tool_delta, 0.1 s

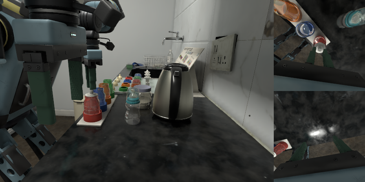R -117 96 257, 0 100 1, -7 1 -100, 89. L -155 143 559, 1 100 -1, 53 -1 -85, 23. Base. Camera 276, 1 27 96, 100 -3 0

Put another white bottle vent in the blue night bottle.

R500500500 L531481480500500500511 B500500500
